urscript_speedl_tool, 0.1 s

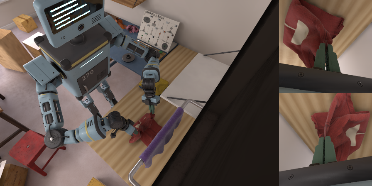R -59 916 358, 47 88 2, -67 34 66, 1. L 50 919 501, 10 88 -46, 82 -33 -47, 4. Base. Camera 1854, -3 81 58, 100 4 0

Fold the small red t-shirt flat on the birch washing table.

speedl(in_tool([-0.015, 0.072, -0.111, -0.04, 0.02, -0.02]), a=5) # right
rq_move(255) # right
speedl(in_tool([-0.011, -0.077, -0.111, 0.04, 0.03, 0.00]), a=5) # left
rq_move(251) # left
set_base([0.000, 0.000, 0.00])
